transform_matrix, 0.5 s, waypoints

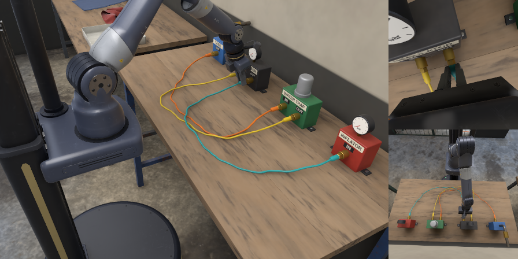R 640 93 46, 33 0 -94, -1 -100 0, 13. Base. Camera -51 -833 673, 36 70 -61, 89 -45 2
matrix: 0.944 -0.006 0.331 0.640 -0.005 -1.000 -0.003 0.093 0.331 0.002 -0.944 0.046; gripper: 0.013
base: 0.000 0.000 0.000

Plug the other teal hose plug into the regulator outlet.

matrix: 0.935 -0.005 0.355 0.637 -0.006 -1.000 0.001 0.093 0.355 -0.003 -0.935 0.047; gripper: 0.000
base: 0.001 0.000 -0.001
